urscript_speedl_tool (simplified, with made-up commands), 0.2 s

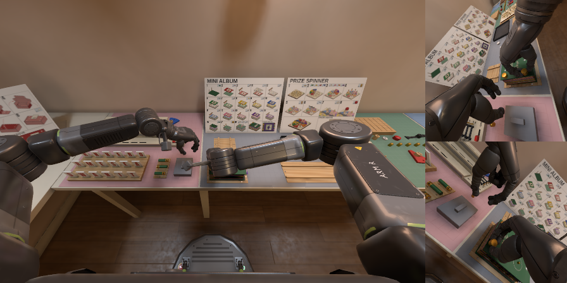R -2 527 318, -1 100 0, -15 0 99, 10, tips 13 33 124, 23 59 125, 6 56 124, -10 42 56, -22 42 51. L -103 487 379, 0 100 0, -87 0 -50, 28, tips 15 -25 125, 24 -68 125, 6 -68 126, -10 -40 66, -21 -39 59. Base. Head 0 47. Camera 603, 0 75 66, 100 0 0

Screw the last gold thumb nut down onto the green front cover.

right: speedl(in_tool([0.005, 0.000, -0.002, -0.02, -0.01, 1.52]), a=5)
right: rq_move(255)
right: set_thumb([0.000, 0.000, 0.000])
right: set_index([0.000, 0.000, 0.000])
right: set_middle([0.000, 0.000, 0.000])
right: set_ring([0.000, 0.000, 0.000])
right: set_little([0.000, 0.000, 0.000])
left: speedl(in_tool([-0.002, 0.001, 0.001, 0.00, 0.00, 0.00]), a=5)
left: rq_move(182)
left: set_thumb([0.000, 0.000, 0.000])
left: set_index([0.000, 0.000, 0.000])
left: set_middle([0.000, 0.000, 0.000])
left: set_ring([0.000, 0.000, 0.000])
left: set_little([0.000, 0.000, 0.000])
set_base([0.000, 0.000, 0.00])
set_head([0.00, 0.00])
